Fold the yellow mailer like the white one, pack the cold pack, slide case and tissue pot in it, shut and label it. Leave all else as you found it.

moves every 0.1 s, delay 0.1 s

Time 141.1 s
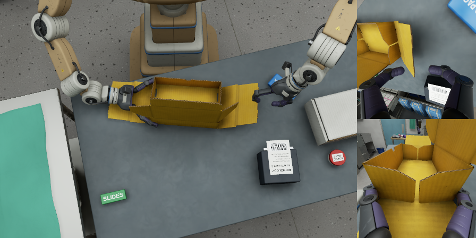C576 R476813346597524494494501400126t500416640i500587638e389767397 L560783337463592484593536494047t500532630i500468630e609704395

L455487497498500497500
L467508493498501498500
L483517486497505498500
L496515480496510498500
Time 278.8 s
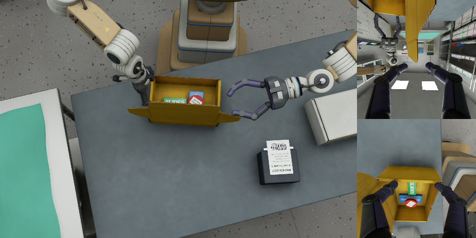C576 R470795351520598499505500600081t500451646i500549647e420706388 L533745325404521480521504402039t500528646i500473646e638728384

R500507501 L500499502
R499507502
R499507502
hold
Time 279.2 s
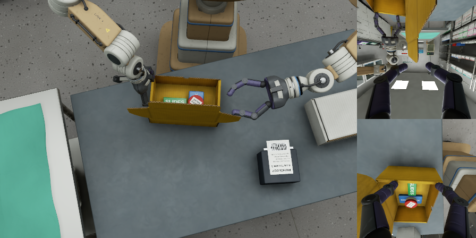C576 R470795351521598499505500600082t500451646i500549646e420707388 L534745325404521480521504402039t500528646i500473646e638728384

hold
L491500499t500495500i500504500
L482502498501500500500
Rt500499501i500499502 L476504497t500495500i500504500e482500489
Rt500498501 L476504496501499500500t500494500i500504500
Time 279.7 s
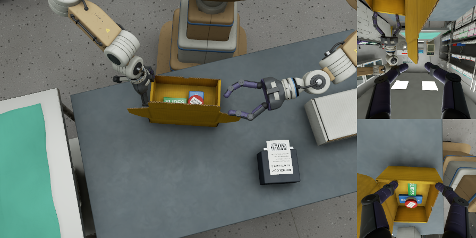C576 R470795350521598499505500600082t500451646i500550646e420707388 L529746324404521481521505402032t500524646i500476646e633729381

Ri500498502 L481502497t500495500i500504500
L487501499t500495500i500504500
L493500500500500500500t500495500i500504500
Lt500495500i500504500
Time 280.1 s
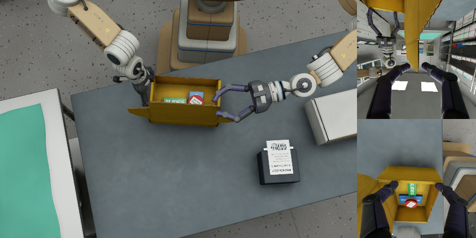C576 R470795350521598499505500600082t500451646i500550646e420707388 L522747323404521480522506403023t500519646i500479646e629729379

Lt500495500i500504500
Rt500497500 Lt500495500i500504500
Lt500495500i500504500
Lt500495500i500504500
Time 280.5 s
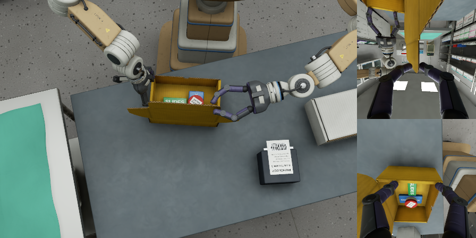C576 R470795350521598499505500600082t500451646i500549646e420707388 L521748323404521480521506403012t500513646i500484646e628729378

Lt500495500i500501500
Ri500498502
Lt500494497i500508497
Lt500497500i500504500
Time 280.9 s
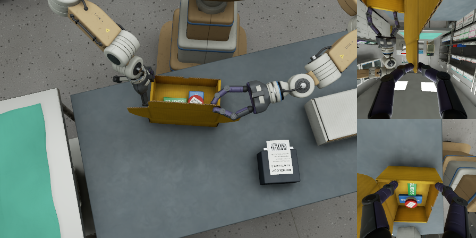C576 R470795351521598499505500600082t500451646i500549647e420707388 L521748323404521480522506403004t500507646i500486646e628729379

Rt500497500i500498501 Lt500501500i500501500
Lt500493497i500510496
L499499501499500500500t500484491i500522489
L499499503492502498500t500478487i500529483
L500499505484503497500t500480488
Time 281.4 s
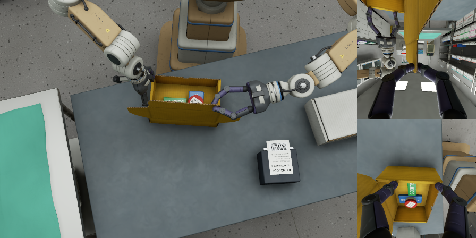C576 R470795351521598500505499600082t500451646i500549647e420707388 L521748323404521480521506402000t500505645i500489645e628729379

L500499507475505495500t500480488i500528484
L500499509468507493500
L501500511465508493500
L501502514465508493500
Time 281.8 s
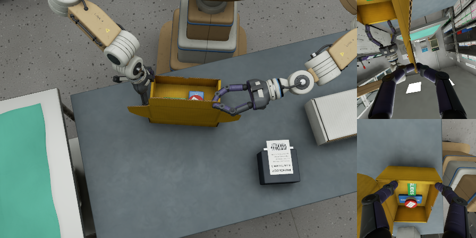C576 R470795351521598500505499600082t500451646i500549647e420707388 L521747325404521480513470405000t500504645i500490645e630728379

L501505517464507492500
L501508520463507492500
Rt500497500 L501512521463508492500e509497505
L501517521464508492500
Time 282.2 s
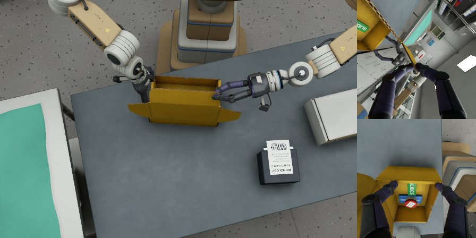C576 R470795351521598500505499600082t500450646i500549647e420707388 L522748332404520480498425433000t500505645i500490645e634726381

L501523519464507492500
L501528516463507491500
L501531509464507492500
Ri500499501 L501533502464508492500
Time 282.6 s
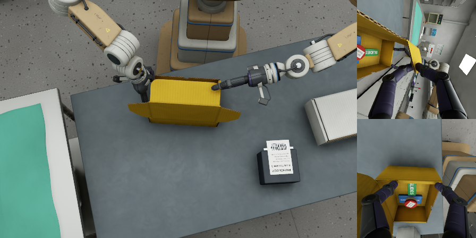C576 R470795351521598500505499600082t500450646i500549647e420707388 L522756340404520480483403482000t500504645i500490645e636728383

L500532494464508492500
L500529488464507492500
L500524484467506492500
L500519484471505493500e485502492
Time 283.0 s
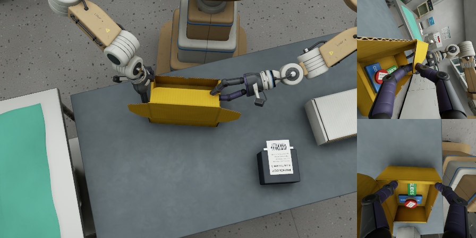C576 R470795351521598500505499600082t500450646i500549646e420707388 L522770338404520480473413542000t500503644i500490646e631733381

L500513488481504495500
L501508494491502497500t500481490i500529482
L501506498497500498500
hold
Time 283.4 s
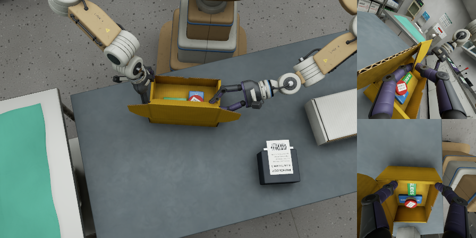C576 R470795351521598500505499600082t500450646i500549646e420707388 L522773333404519480473428564000t500503644i500490646e629733379

Rt500498500
L501504501503499499500
L501502504508498500500
L501499507514497501500
